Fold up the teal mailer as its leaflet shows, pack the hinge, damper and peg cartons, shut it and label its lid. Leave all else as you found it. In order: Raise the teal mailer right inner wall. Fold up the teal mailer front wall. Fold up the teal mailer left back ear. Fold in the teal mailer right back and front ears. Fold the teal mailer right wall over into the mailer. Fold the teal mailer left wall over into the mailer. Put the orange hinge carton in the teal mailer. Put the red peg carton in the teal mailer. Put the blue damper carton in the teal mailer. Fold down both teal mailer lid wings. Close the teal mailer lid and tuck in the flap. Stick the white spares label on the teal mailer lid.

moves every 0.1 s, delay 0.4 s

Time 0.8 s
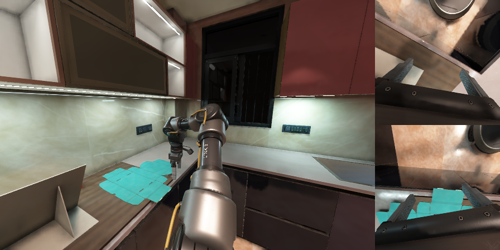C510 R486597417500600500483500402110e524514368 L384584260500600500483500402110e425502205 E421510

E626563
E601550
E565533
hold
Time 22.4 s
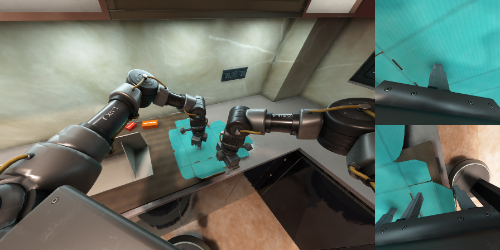C541 R539639332500600500534500406058e587545303 L513648366510599498533498594000e456548352 E522542

hold
hold
hold
hold
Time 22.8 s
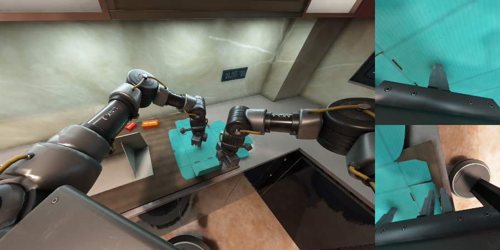C541 R539639332500600500534500406008e587545303 L513648366510599498533498594000e456548352 E522542

hold
hold
R508501503498497499500 L500510499
R517501511498490499500 L500503499
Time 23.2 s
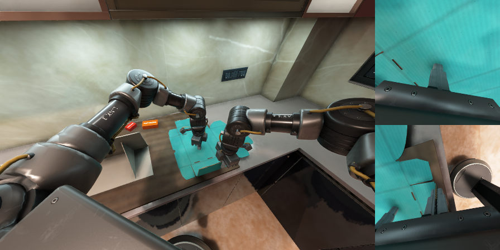C541 R539639332499600502534502406003e587545303 L513648366510599498533499594000e456548351 E522542

R526501518498485499500 L499494497
R528501522499482500500 L497482495499500501500
R526501521500481500500 L492476484500500501500
R525500519501481500500 L484481469501500502500e484483501
R525500518501482500500 L478490458501500503500e484487501
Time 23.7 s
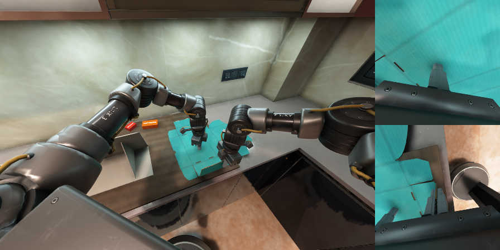C542 R542639335500600500542500409003e587545302 L513648365510599497533499594000e455548351 E522542

R526500518500482499500 L477494456501500503500e488489500
R527501517500481499500 L478496456501500503500
R526501514500481500500 L478495457501500503500
R527500511500482500500 L479495459500500504500
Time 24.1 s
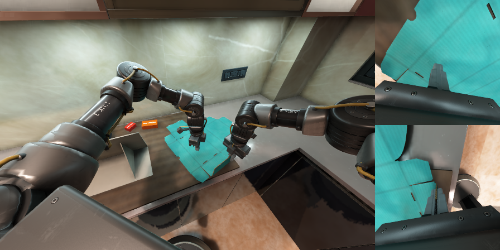C542 R553639343499600500565500424003e589543301 L509641356508600498533499594000e450542351 E522542

R527500508500482499500 L481496463500500503500
R524500507500483499500 L484497469500500503500
R518501507500486499500 L487497475500500502500e506494498
R511500506500491500500e501503500 L491498483
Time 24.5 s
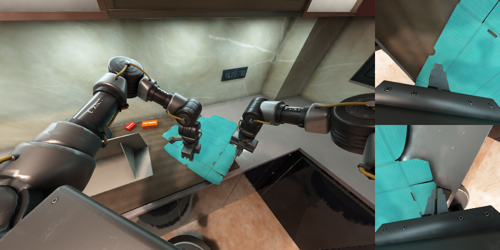C542 R563639350499600500583501444003e590542301 L500638337504600500533499594000e446538350 E522542

R505500503500496500500e502505500
hold
R500501500
hold
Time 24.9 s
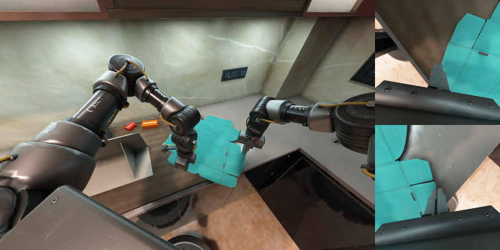C542 R572639353500600500593500464003e591541300 L494637326501600500533499594000e447537350 E522542

R500501500500500499534 L500501500
L500503499
R502500499 L500505499
R514500494 L500506500500501500500
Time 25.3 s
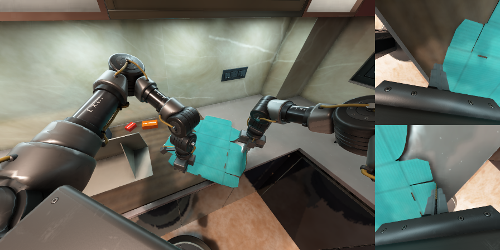C542 R573639354499600500594501466003e592542300 L493637324501600500533500594000e447536350 E522542

R524497490500502500500 L500505500
R518485492501507501500 L501505499
R499474498501514503500 L501506499
R472480506502527506500 L500506499
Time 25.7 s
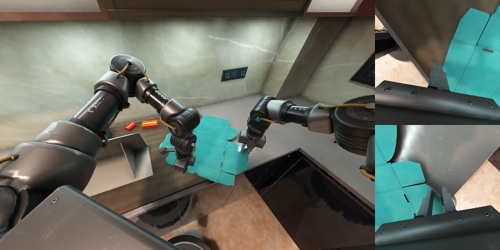C542 R574639353500600500594500466030e592542300 L493638324501600500533500594000e448537350 E522542

R451496511502538508500 L499506499500501500500
R441506514501544510500 L499506500
R441507515500545511500 L500505500
R442506514498546512500 L501504500
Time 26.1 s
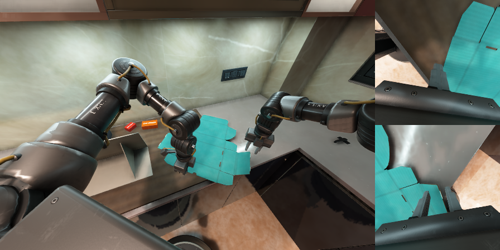C542 R577633352497600502588503452037e598538297 L493641324500600500534500594000e447539351 E522542

R443505513498545513500e479522509 L500504499
R444506513497543513500e479523507 L499504498
R446507513496540513500e477523508 L499504499
R456511510495534511500 L499505499
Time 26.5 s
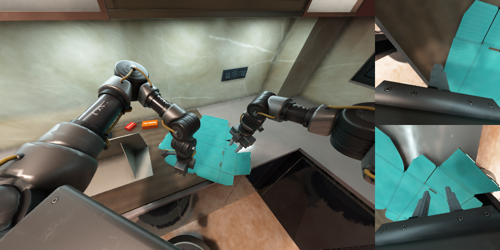C542 R554634356486599508543513411037e594546300 L493643324500600500535500594000e449541351 E522542

R465511509496527509500 L500502500
R480518504498515506500 L500503498
R493519501 L500503498
R501513500
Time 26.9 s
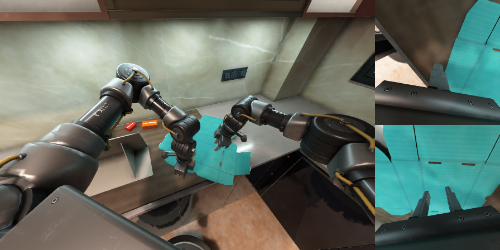C542 R532637361475596514484510402037e585556303 L493645324500600500535500594000e449543351 E522542

R501505500500500500500 L501501500
hold
hold
hold
